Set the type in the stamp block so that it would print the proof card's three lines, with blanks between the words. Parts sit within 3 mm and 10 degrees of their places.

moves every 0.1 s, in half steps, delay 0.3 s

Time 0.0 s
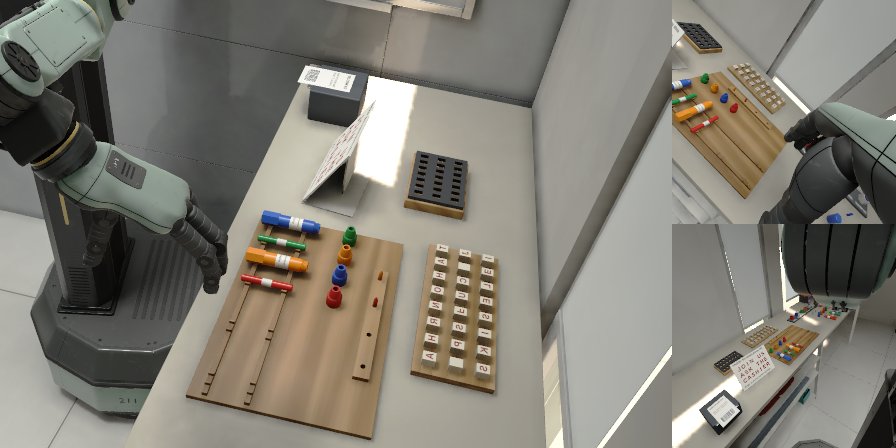C542 R467640381500600500600500503115t519487648i527625649m505626650r484626645e434593460

hold
E491502
E468506
E435511
E402517
E378521
E365524
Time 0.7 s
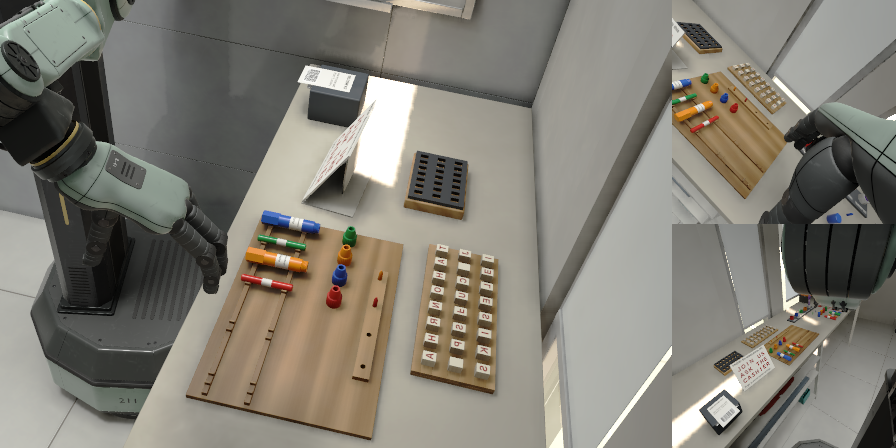C542 R467640381500600500600500503115t519487648i527625649m505626650r484626645e434593460

E367524
E382521
E410516
E446509
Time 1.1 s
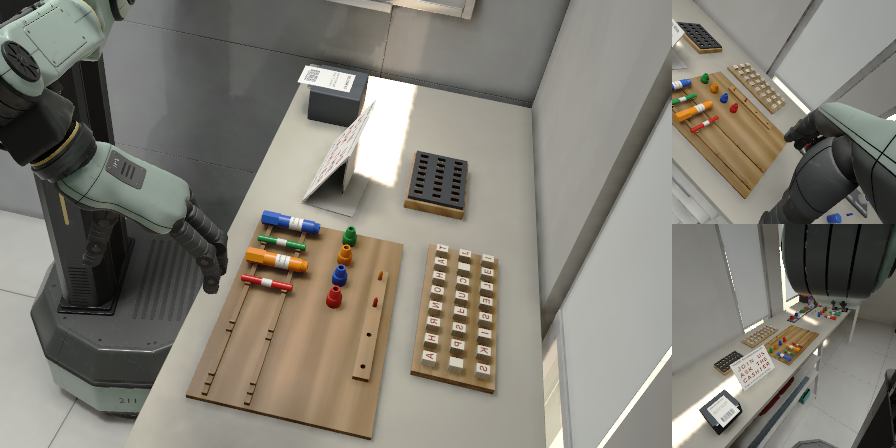C542 R467640381500600500600500503115t519487648i527625649m505626650r484626645e434593460

hold
hold
hold
hold
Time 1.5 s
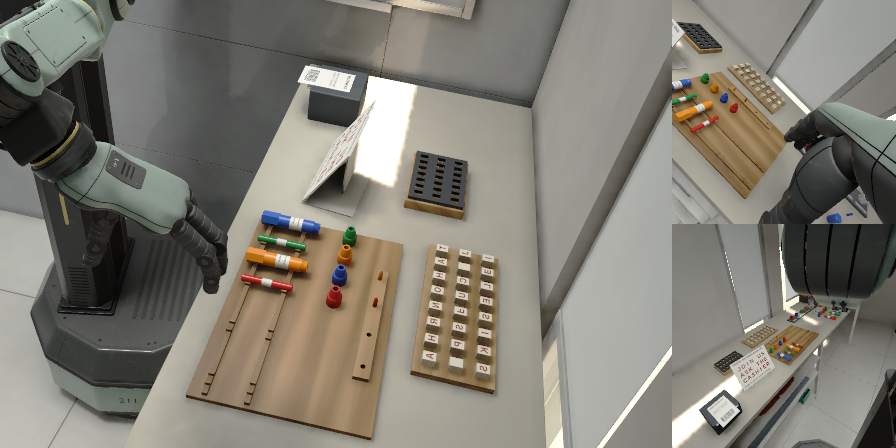C542 R467640381500600500600500503115t519487648i527625649m505626650r484626645e434593460

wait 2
E501500
E514498
E539495
E570490
E601485
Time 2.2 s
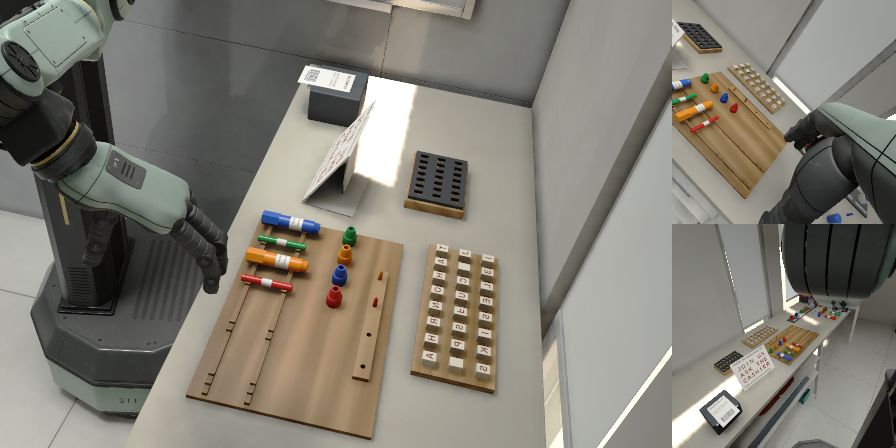C542 R467640381500600500600500503115t519487648i527625649m505626650r484626645e434593460

E627481
E645479
E654478
E654478
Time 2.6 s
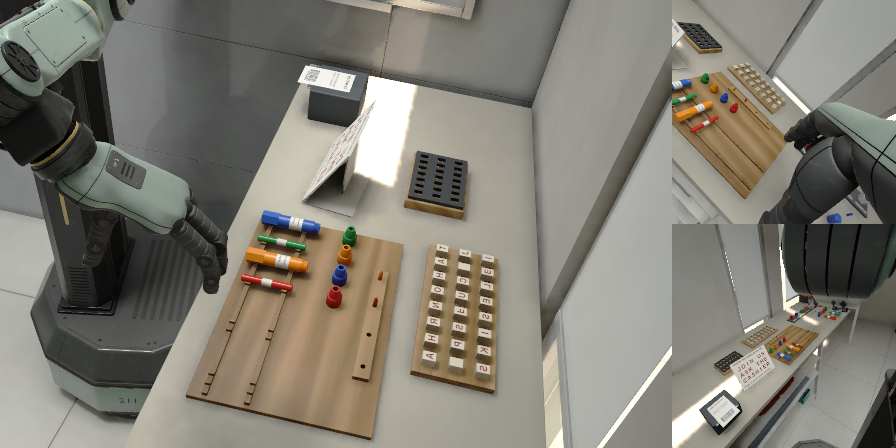C542 R467640381500600500600500503115t519487648i527625649m505626650r484626645e434593460

E645479
E625481
E598485
E565490
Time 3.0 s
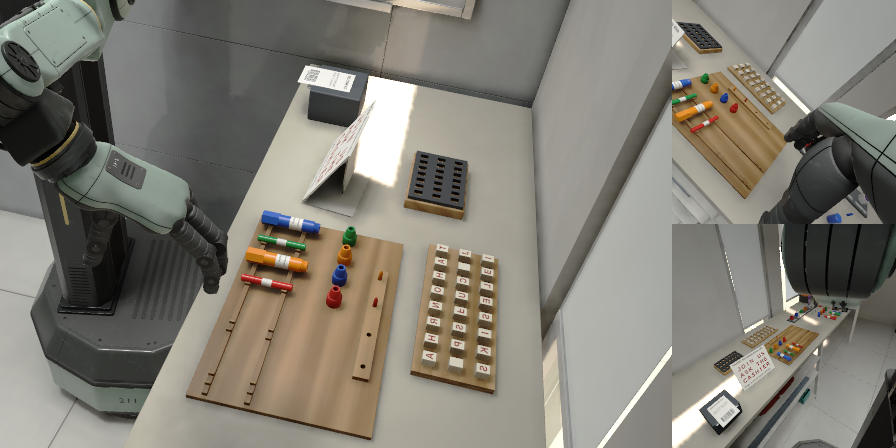C542 R467640381500600500600500503115t519487648i527625649m505626650r484626645e434593460

hold
hold
hold
hold
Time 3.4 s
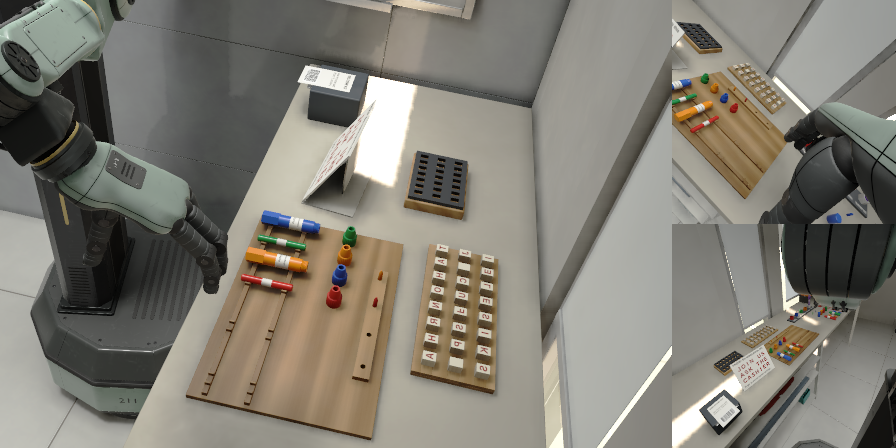C542 R467640381500600500600500503115t519487648i527625649m505626650r484626645e434593460

hold
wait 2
B497500503
B487500511
B474500522
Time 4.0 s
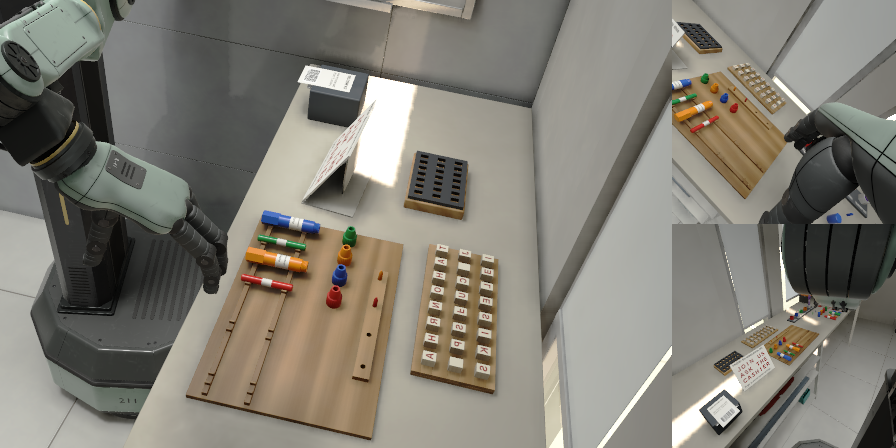C542 R467640381500600500600500503115t519487648i527625649m505626650r484626645e434593460

R496498502 B463499532
B454498540
B449498543
B448498543
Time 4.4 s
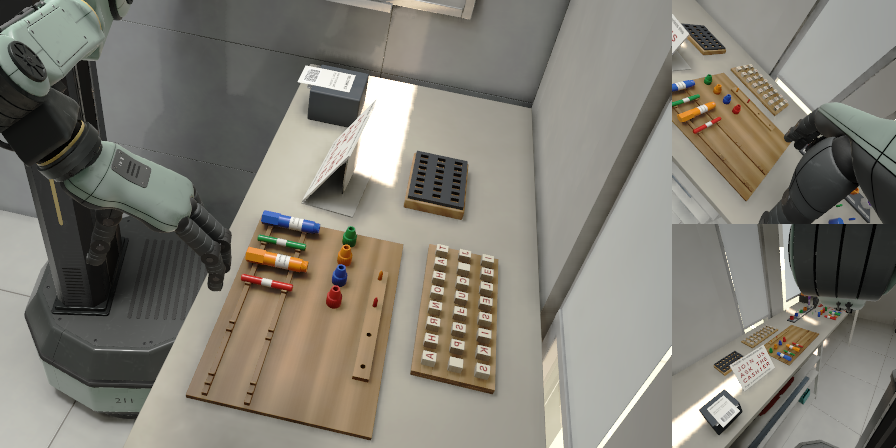C542 R468641383499600500600501506115t519487648i527625649m505626650r484626645e432593461

B452498541
B459499535
B468499526
B481499517
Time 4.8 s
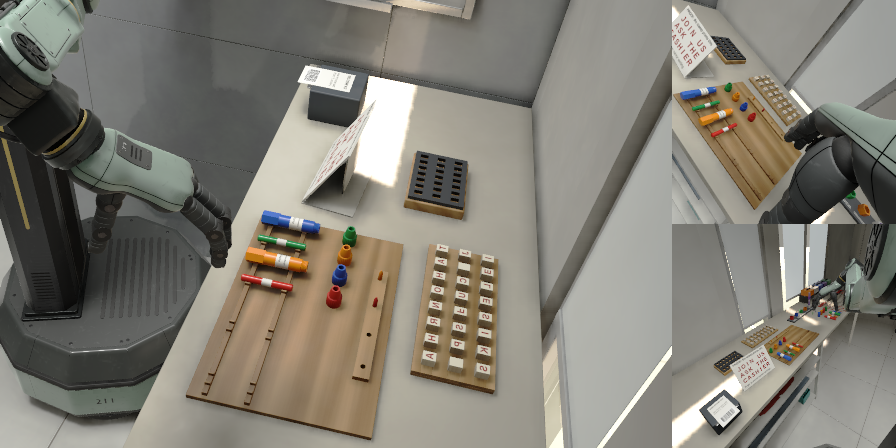C542 R466640390500600500598500520115t519487648i527625649m505626650r484626645e420594463

R502500500 B493500506
B500500495
B501500489
R500500500 B500500484
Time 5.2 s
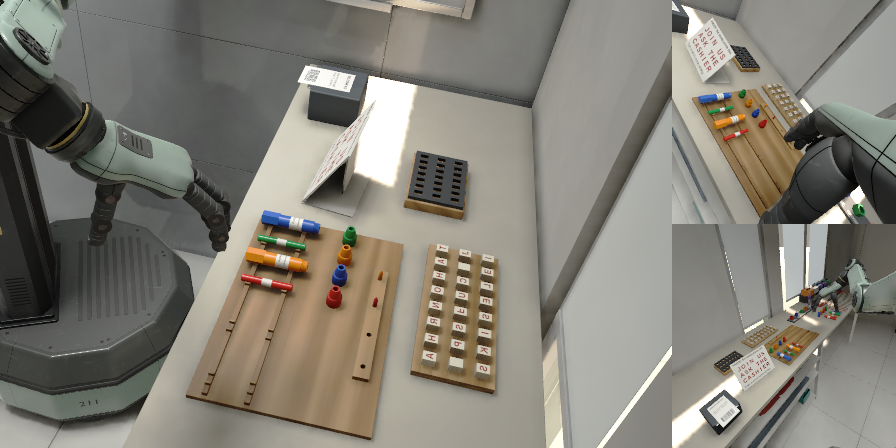C542 R465640394500600500596500527115t519487648i527625649m505626650r484626645e415594463

B500500479
B500500474
R500500500 B500500469
B500500464
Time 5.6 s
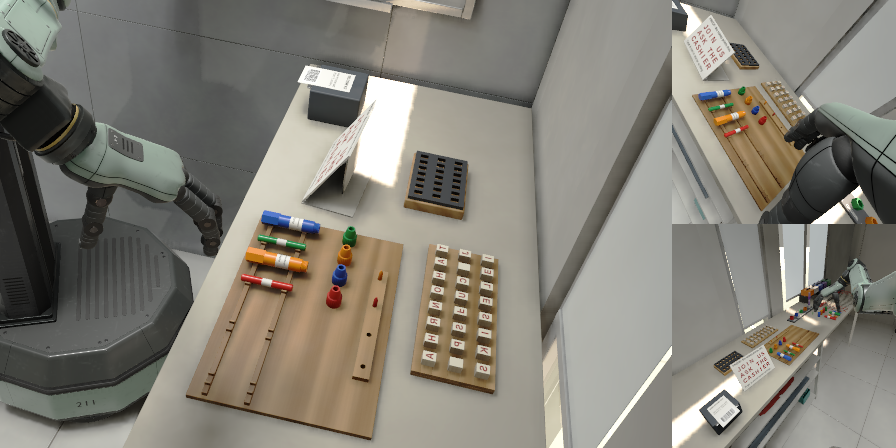C542 R462640391500600500597500525115t519487648i527625649m505626650r484626645e413594461

R498500500 B500500459
B500500454
B500500450
B500500446
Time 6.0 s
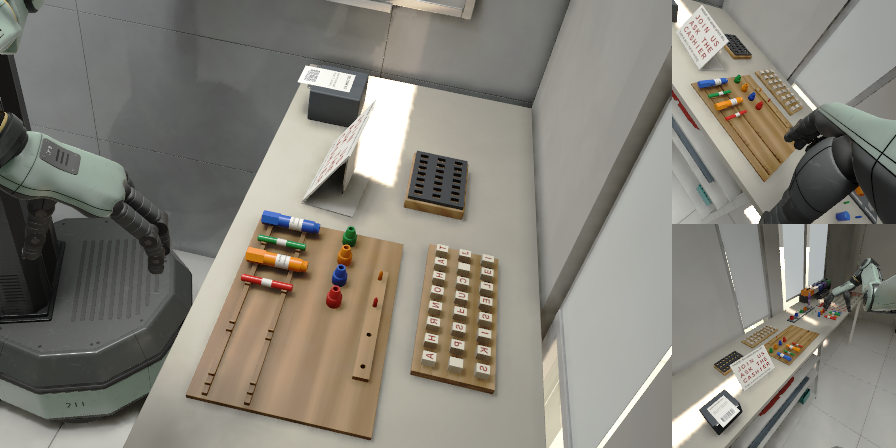C542 R444640382500600500599500514115t519487648i527625649m505626650r484626645e402593457

B500500443
R500500500 B500500439
B500500437
R498498500 B500500435
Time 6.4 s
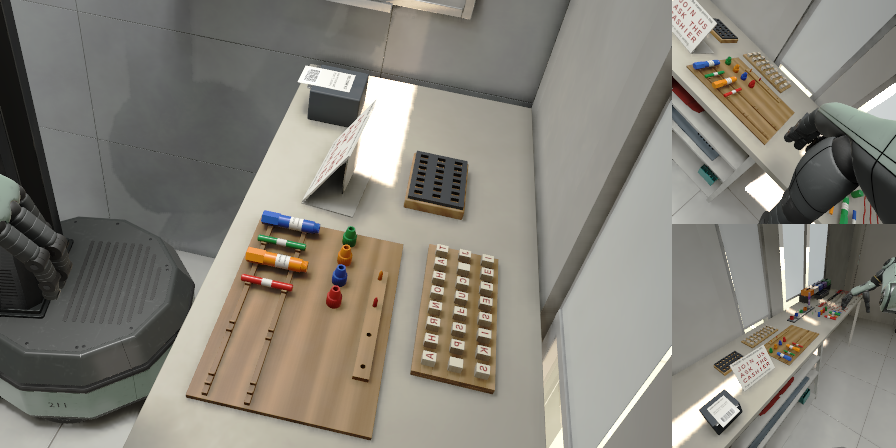C542 R417640373500600500600500498115t519487648i527625649m505626650r484626645e387593453

B500500433
B500500432
R500500500 B500500432
B500500431
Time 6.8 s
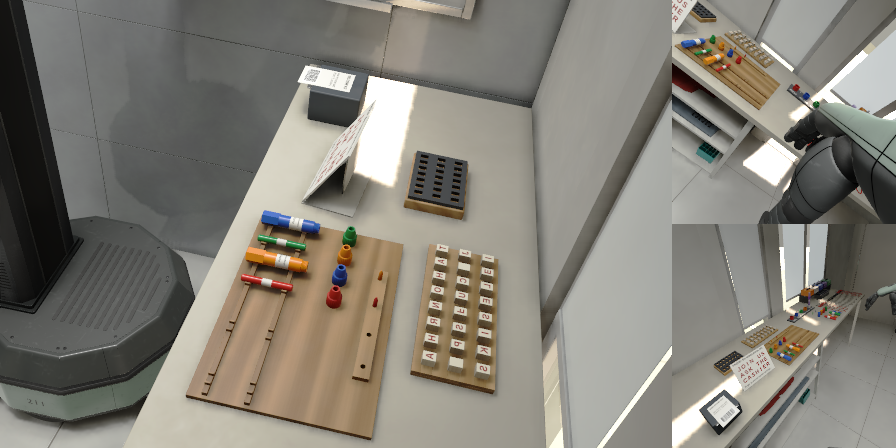C542 R387641367500600500598500481115t519487648i527625649m505626650r484626645e373593452

B500500431
B500500432
B500500433
B500500434
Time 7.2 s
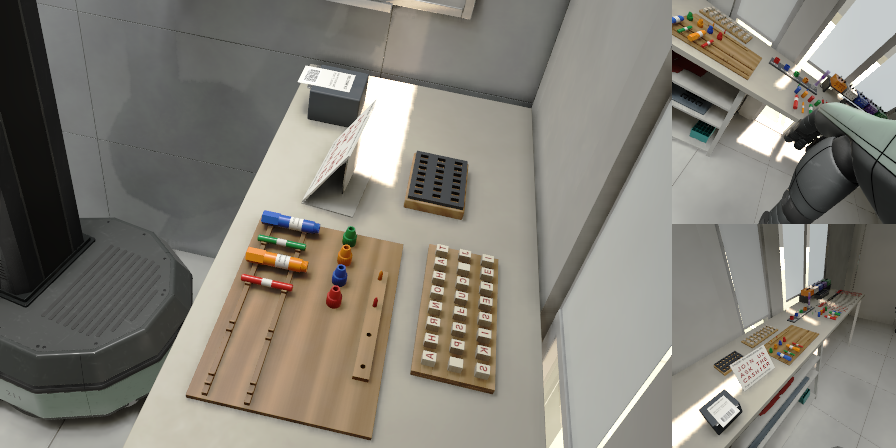C542 R349641368500600500592500461115t519487648i527625649m505626650r484626645e353593453

B500500436
B500500439
B500500442
B500500446
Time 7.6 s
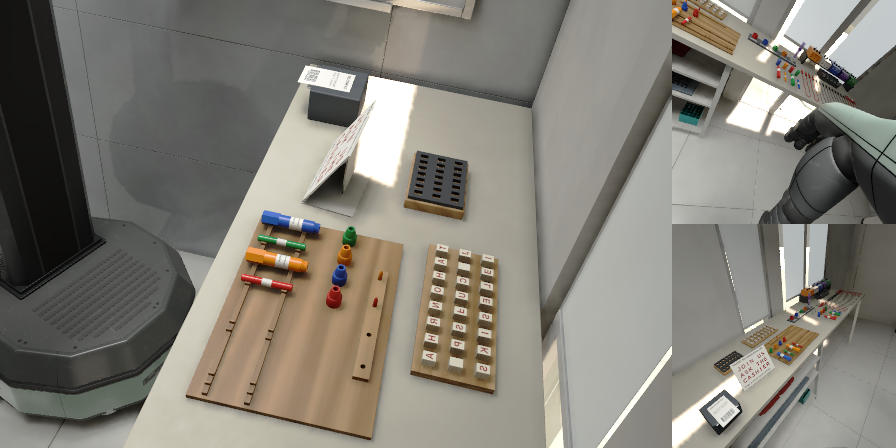C542 R313640376500600500582500443115t519487648i527625649m505626650r484626645e335593459

B500500449
B500500453
B500500458
R503500500 B500500463
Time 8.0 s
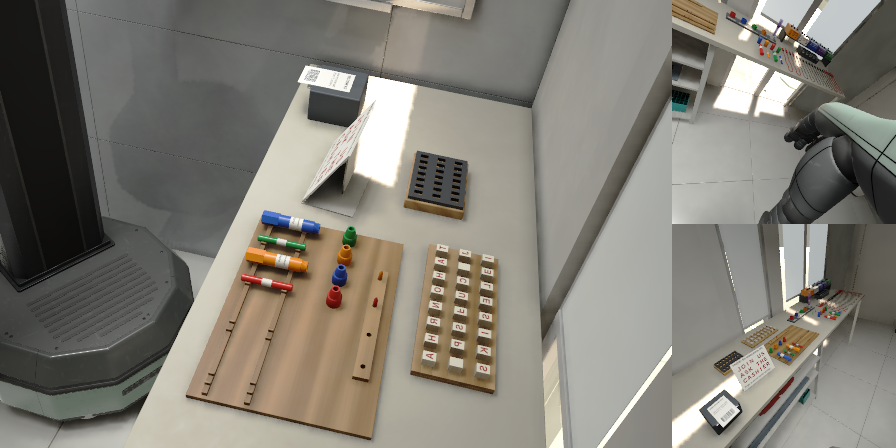C542 R284640390500600500570500429115t519487648i527625649m505626650r484626645e320593467

B500500467
B500500472
B500500478
B500500484
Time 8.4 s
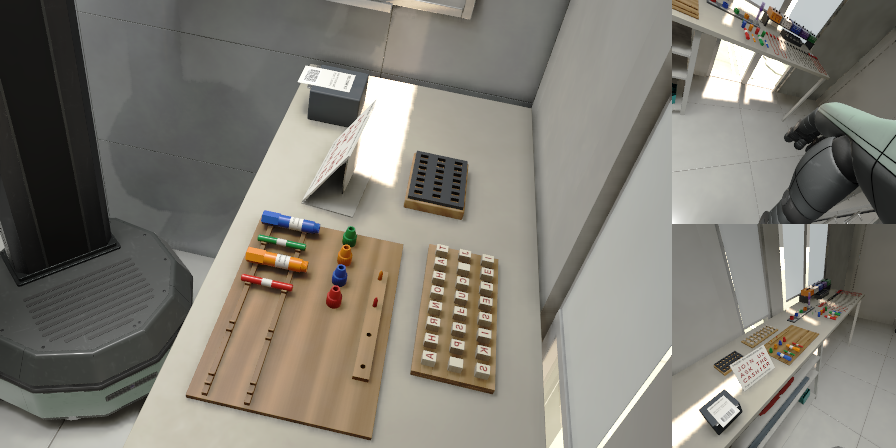C542 R264640402500600500560500420115t519487648i527625649m505626650r484626645e310593475

R504498497 B500500489
hold
B502500502
B505500511
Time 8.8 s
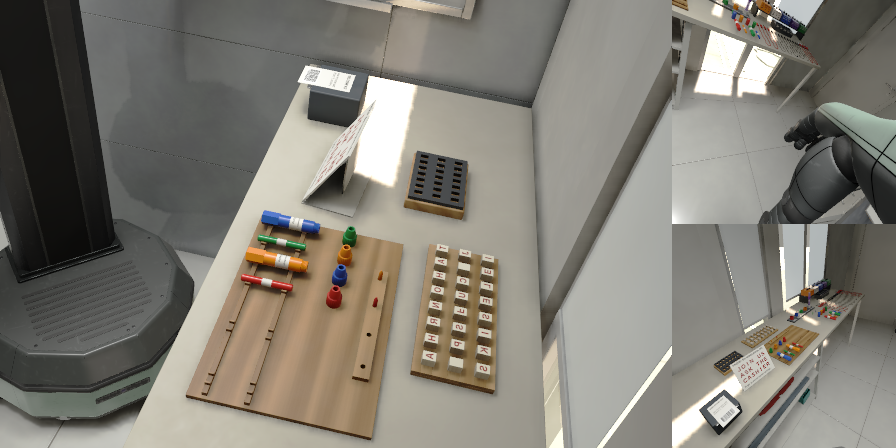C542 R254641410500600500554500416115t519487648i527625649m505626650r484626645e305593479

B509500521
B514500531
B518500539
R505500496 B522501547
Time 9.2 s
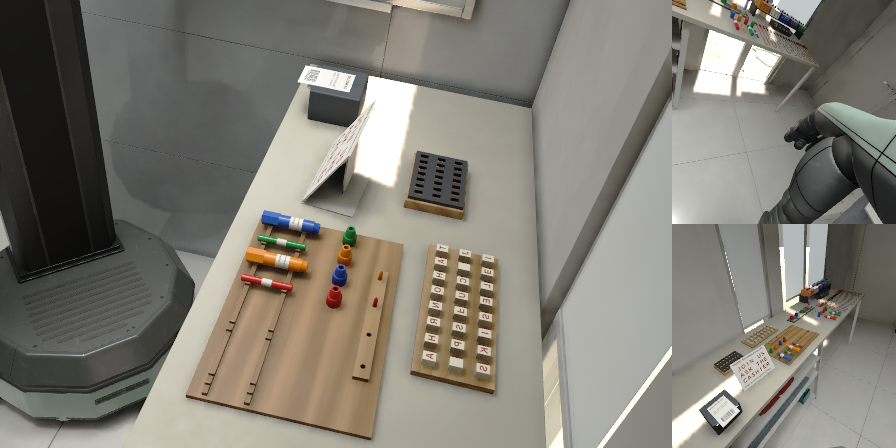C542 R255640409500600500554500416115t519487648i527625649m505626650r484626645e306594478

B525501553
B527501557
R503500500 B528501560
B530502564
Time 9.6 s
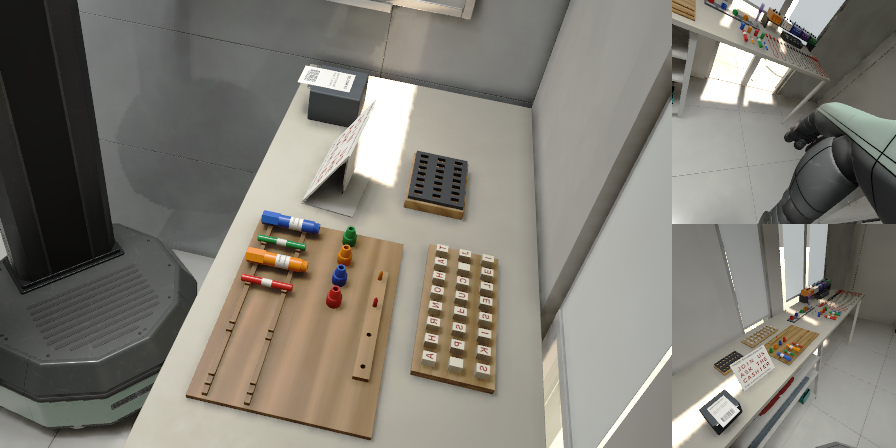C542 R276640390500600500564500423115t519487648i527625649m505626650r484626645e319594465

B530502565
B530502563
B529502560
B527501556
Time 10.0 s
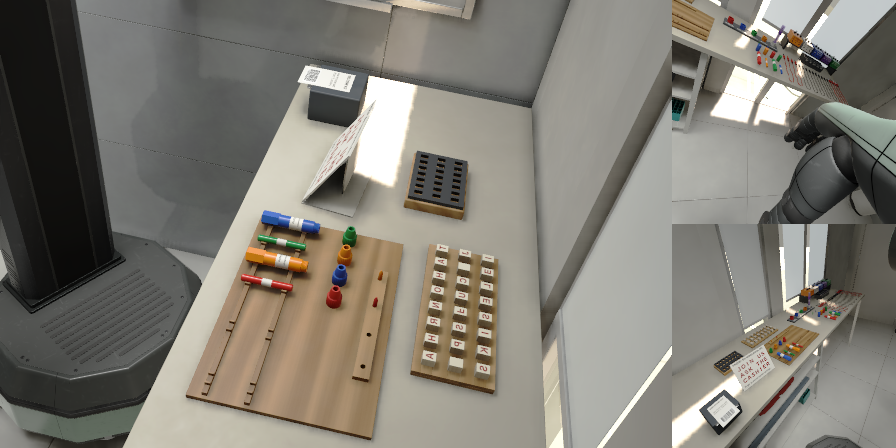C542 R314640365500600500577500436115t519487648i527625649m505626650r484626645e342594446

B524501551
B521501545
B518501538
R497500502 B514501529
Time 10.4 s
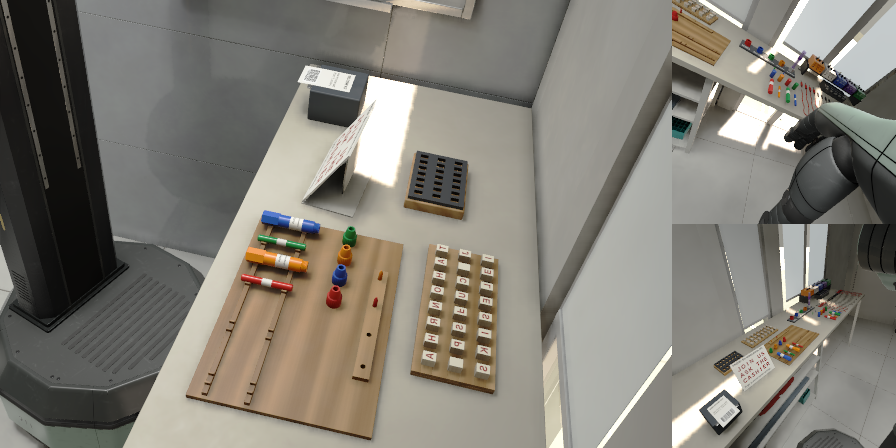C542 R357641348500600500587500451115t519487648i527625649m505626650r484626645e369594433

B509500520
B505500510
R494498501
hold
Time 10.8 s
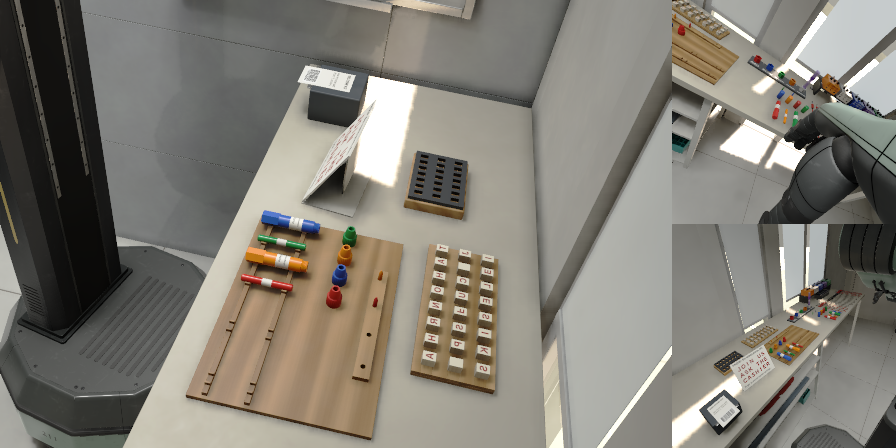C542 R387641340500600500593501463115t519487648i527625649m505626650r484626645e389594426

hold
hold
hold
Rm500499500
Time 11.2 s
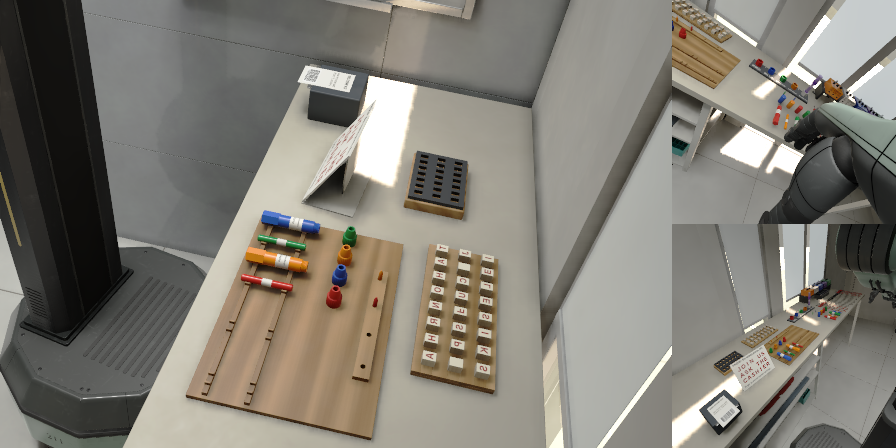C542 R389640340500600500593500464115t519487648i527625649m505626650r484626645e389593426

Ri498500500m500482500r500490501
Ri495500500m500452485r500456495
Ri493500499m502436458r502427464
Rm503450444r503438441
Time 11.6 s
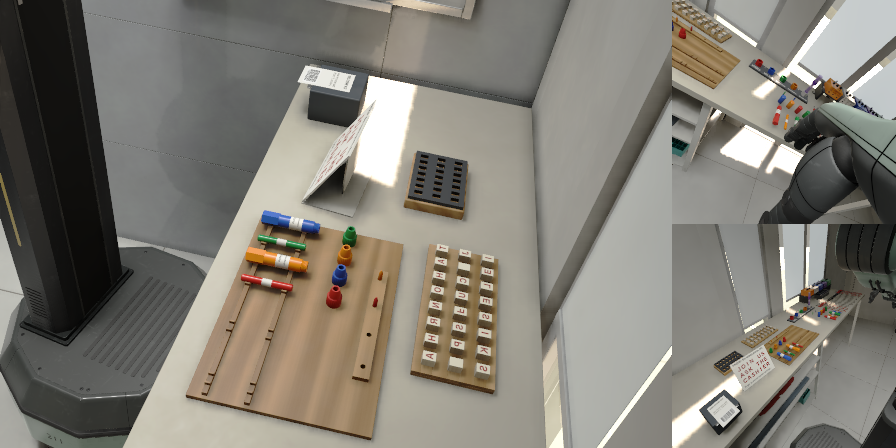C542 R389640340500600500593500464115t519487648i527625649m505626650r484626645e389593426

Rm503477458r503470447
Rr501494472
Rm500499494r500500489
Rm500499498r500501494
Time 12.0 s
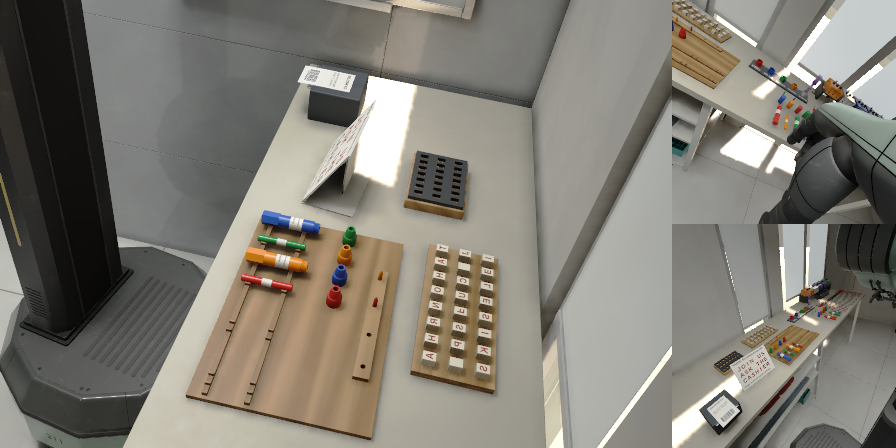C542 R389640340500600500593500464084t519487647i520625648m507555601r486549599e389593426

R512498503t500503501i500490502
R533496509501498502500t500507501i500487502r500500499
R563496517502496504500t500510501i500485501
R591494524500494504500t500510500i500488500
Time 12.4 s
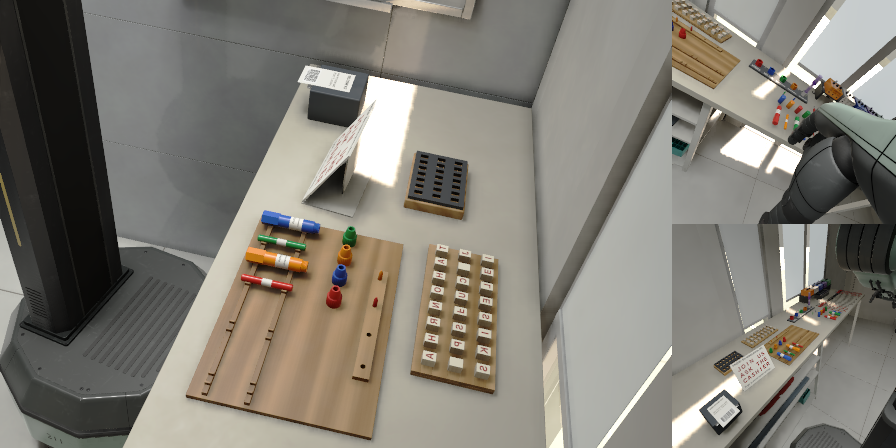C542 R389640340500600500593500464083t520487647i520625648m508553590r486548581e389593426

R612492527500494504500t500510500i500489500
R620490530502494504500t500510500i500490500
R623490531503492505500t500511500i500490500
R623492531503492505500t500511500i500490500
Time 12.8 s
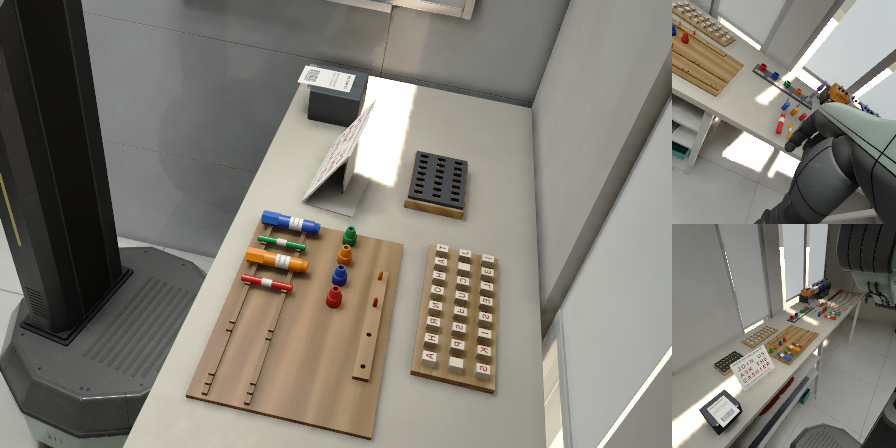C542 R405639344497600500594503467061t520499649i520606650m508552590r486548580e401605429

R623492531502492504500t500511500i500489500
R623492531502492504500t500511500i500489500
R623490531502492504500t500511500i500489500
R623488531502492504500t500510500i501490500
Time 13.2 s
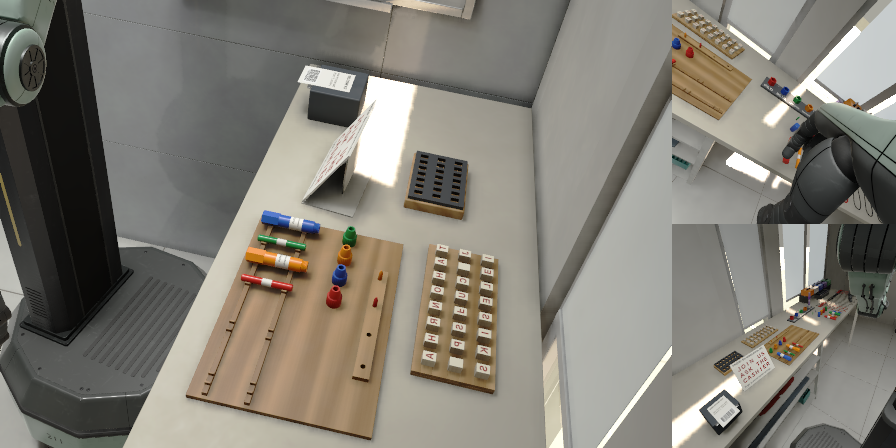C542 R428637350493600500596507471044t520510649i520595650m508552590r486548580e412611432

R623490531502494504500t500510500i500495500
R623492531502494504500t500510500i500497500
R623492531502492504500t500501499i500497499r500500499
R623490531502492504500t500504499i501492499m500500497r500500498
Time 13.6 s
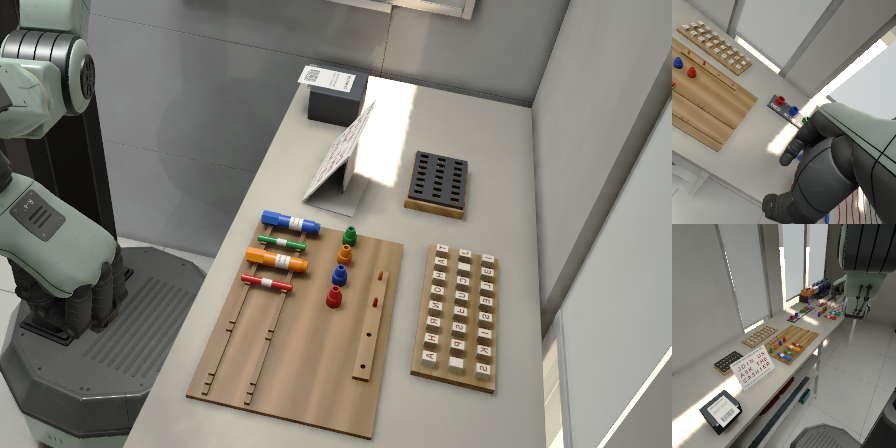C542 R455635357489599501597511477024t520524649i520581650m508552590r486548580e427615434

R623490531502492504500t500502500i500499500m500501500r501500500
R622490529500492504500m500500501r500500501
R622488529500494504500t500499500r500500501
R621490531502494504500t500504499i500496499m500500499r500500499
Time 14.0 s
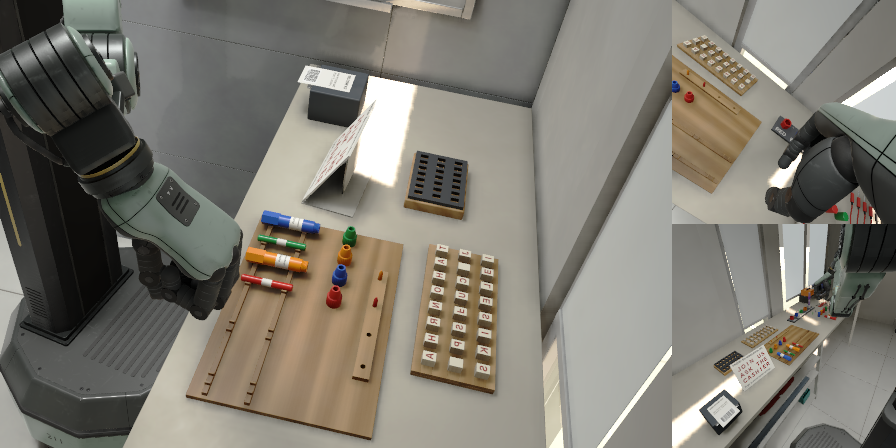C542 R482633363485599501597515483015t520530648i521576649m508552589r486548579e442614435

R623490531500492504500t500502500i500501500m499500500r499500500
R623490531500492504500r500500501
R624490532502494504500m500500501r500500501
R621490531500494504500
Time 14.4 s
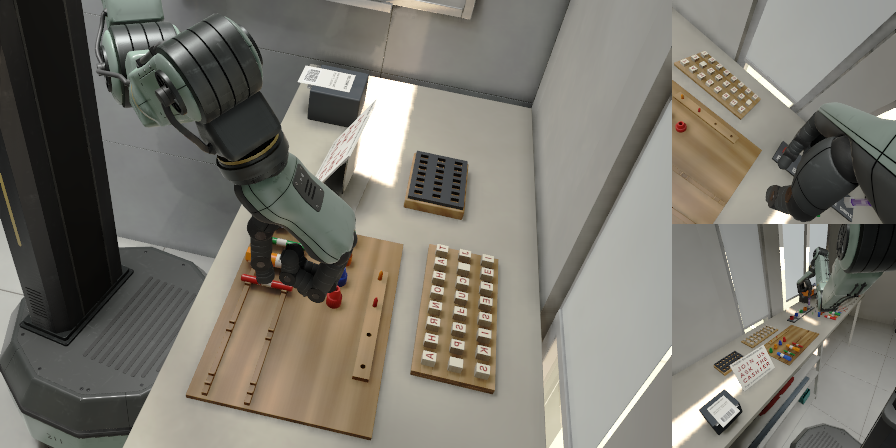C542 R513631371481598502597519489011t520534648i521575649m508552589r487548579e462606437

R617490529499492503500
R612490527499492503500
R593490523
R568492517500496500500
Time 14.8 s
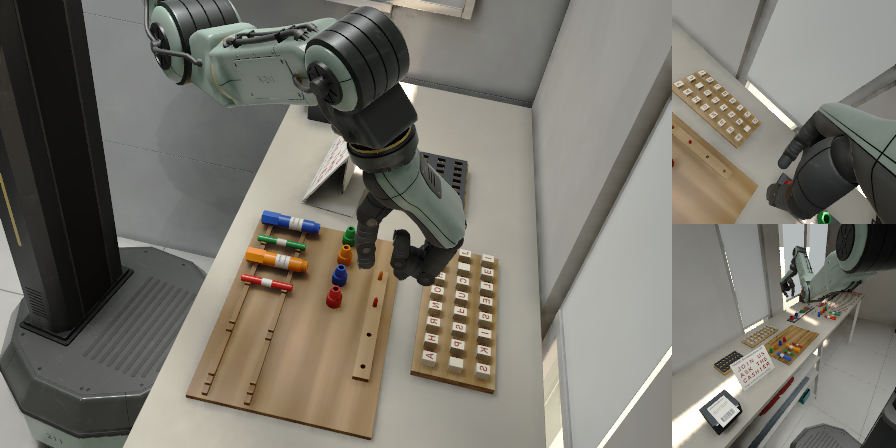C542 R540629378476597501597524494012t520534649i521577650m508552590r487548580e478594438

R540496510
R516498501
hold
hold
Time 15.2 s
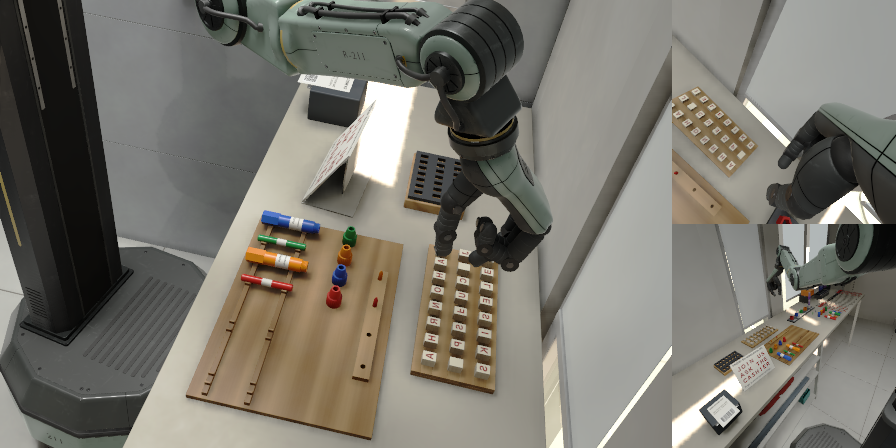C542 R557627382473596501596527498012t520534649i521578650m508552590r487548580e487583439

hold
R498504501
R498518501e500520500
R500534500e500536500
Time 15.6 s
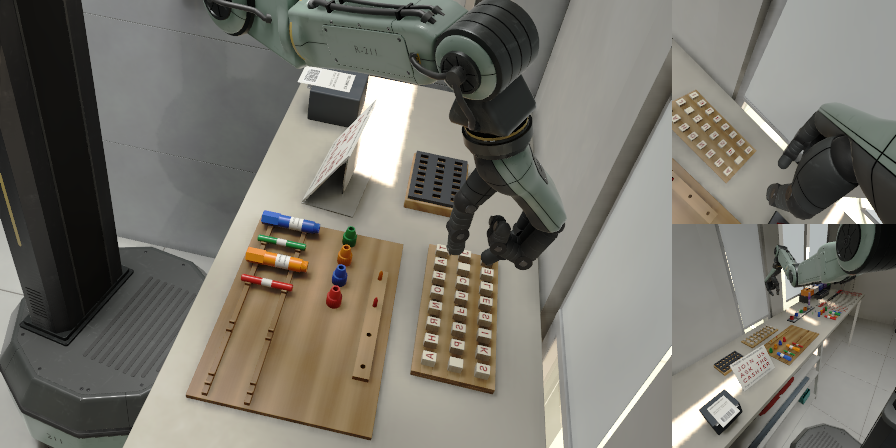C542 R559627382474597501597526498012t520534649i521578650m508552590r487548580e488582439

R500546500e500544500
R502548499e501544502
R500548500e501544502
R498536501e500540500
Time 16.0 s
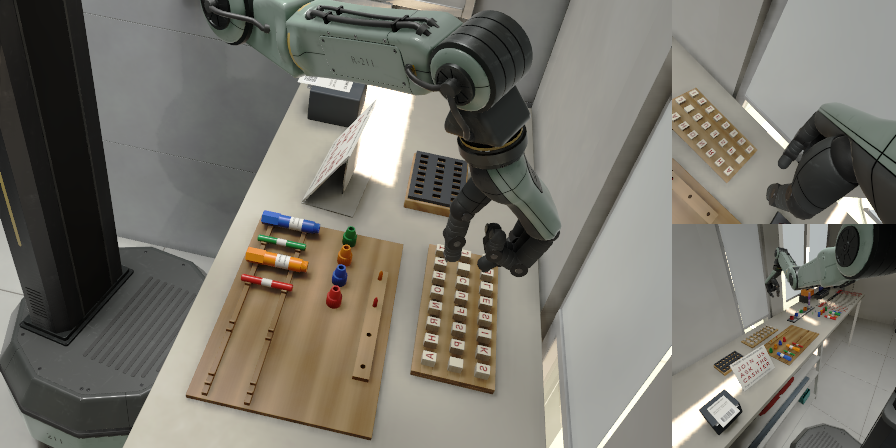C542 R559631383474597501597526498012t520534649i521578650m508552590r487548580e488586440

R500520500e502528499
hold
hold
hold
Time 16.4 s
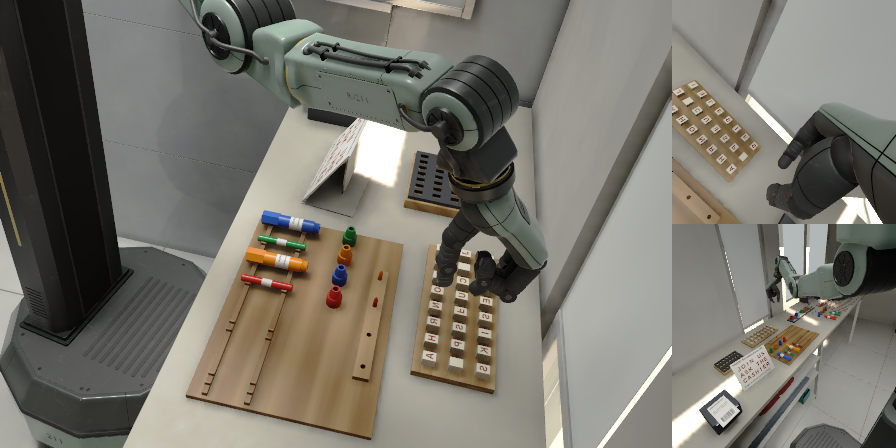C542 R559641383474597501597526498012t520534649i521578650m508552590r487548580e487596440

hold
hold
R504506518499502498500
R512512539498504496500t500505499i500497499m500500499r500500499
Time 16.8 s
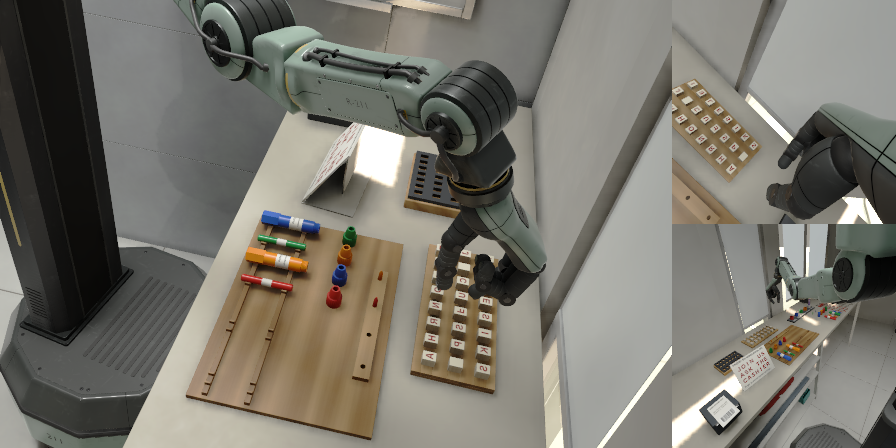C542 R559642382474597501597526498012t520534649i521578650m508552590r487548580e488597439

R521528563496504495500t500501500i499500500
R528542582494506492500t500502500i500499500
R529554595494508492500t500505499i501495499m500500498r500500498
R532558600496508491500t501511497i502490497m500500496r500500496
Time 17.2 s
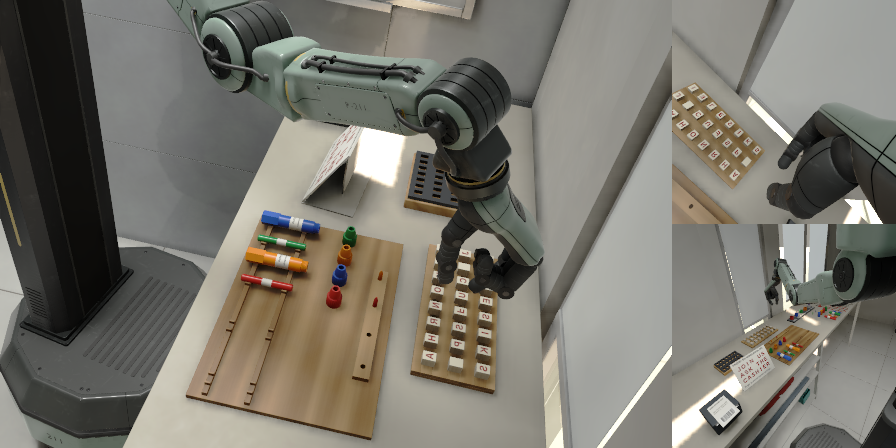C542 R562645390477597499597523496008t520537648i521576649m508553589r487548579e487607445

R533560604495508489500t500498501i500501501m500500501r500500501
R533560604495510489500i499505502
R533560604495510489500t499493502
R533560604495508489500
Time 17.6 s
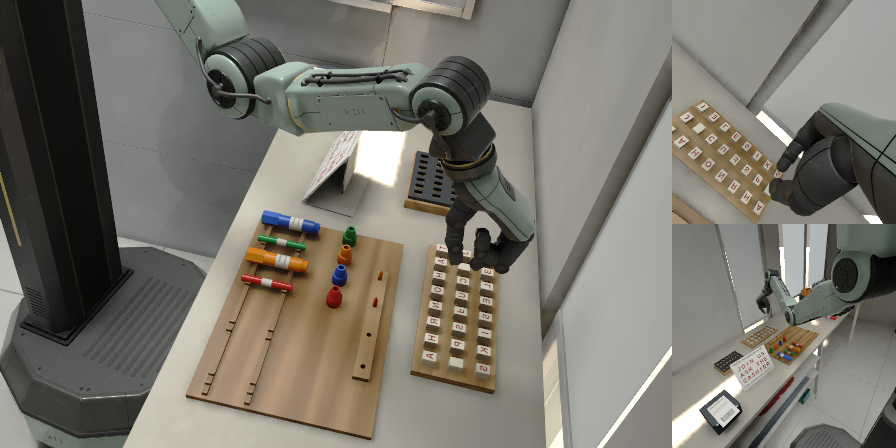C542 R568656409483599497598516489000t520543647i522570648m508553586r487548577e486623457

R533560604495508489500
R533558602495508489500
R528560588494508492500
R523562571495506494500
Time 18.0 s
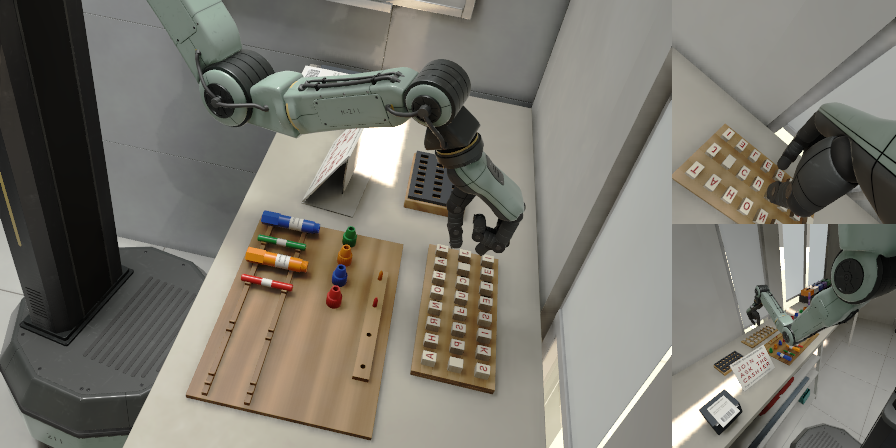C542 R576669432491599493598507482009t520536649i521576650m508553590r487548580e481638475

R513558542497504495500
R505550515
R500532500
R499510498
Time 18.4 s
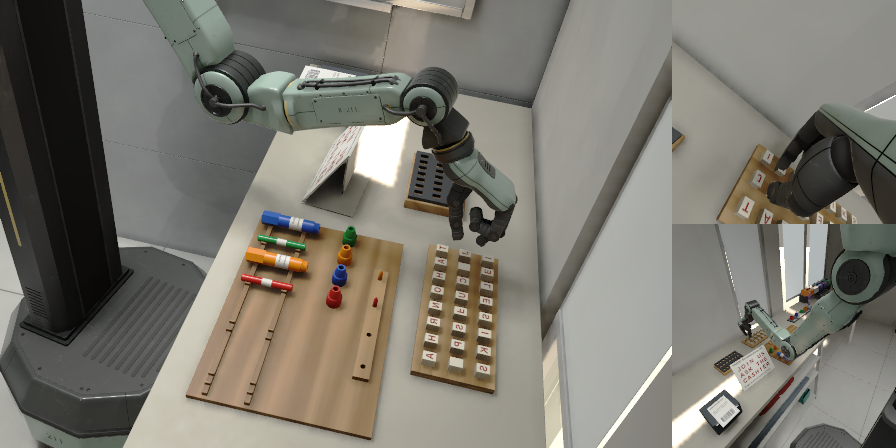C542 R582684450497599489597501476009t520536649i521576650m508553590r487548580e476647489

hold
hold
R501498502
R503498501502498499500
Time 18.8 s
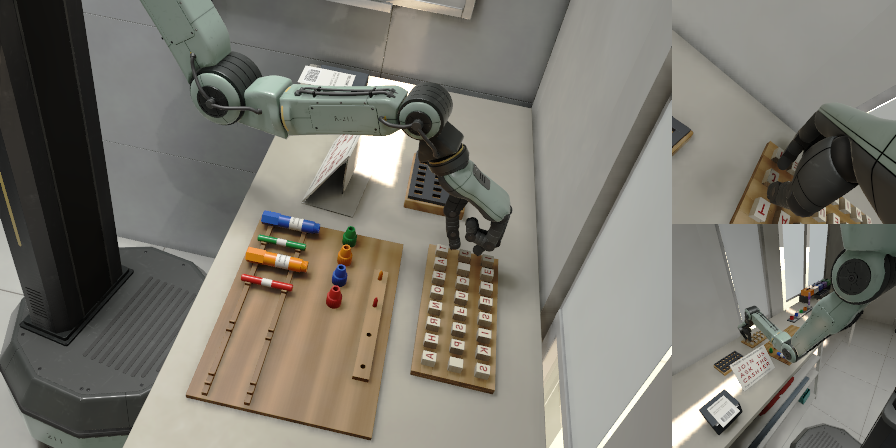C542 R582688450497599489597500476009t520536649i521576650m508553590r487548580e475648490

R503506501
R500514500500500500500
R498516501
R500514500t500503500i500498500
